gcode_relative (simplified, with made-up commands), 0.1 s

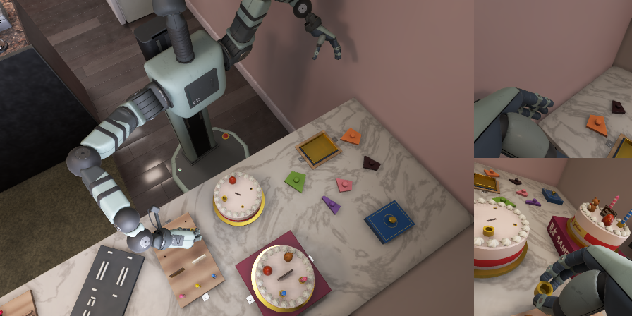R 502 -347 139, -23 34 -91, 81 59 1, 13, tips 12 27 104, 20 52 105, 5 51 105, -8 35 48. L 336 448 265, 59 -48 -66, -52 -84 15, 81, tips 13 10 103, 18 -89 104, 3 -89 105, -11 -90 102. Base. Camera 799 -333 1133, -37 25 -90, 64 77 -5

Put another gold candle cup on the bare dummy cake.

T1 G91 G1 X3.2 Y18.4 Z2.2 A-0.2 B-0.2 C3.9 S0.0
T1 M100 (ring) 0.0 0.9 -0.9
